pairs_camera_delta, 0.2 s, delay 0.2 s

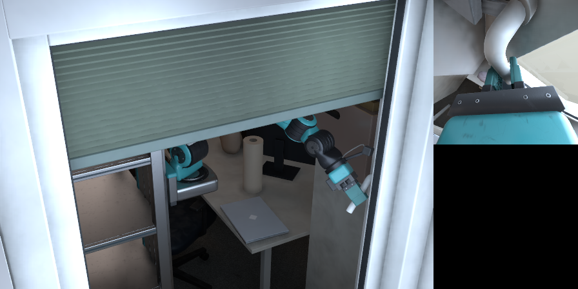R 397 149 1455, 56 81 -17, -35 5 -93, 18. Camera 2189, -2 -89 -46

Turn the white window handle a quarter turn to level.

position x=-17 y=-7 z=-14 rotation rx=-9.1 ry=-7.8 rz=+14.8 grip=-18
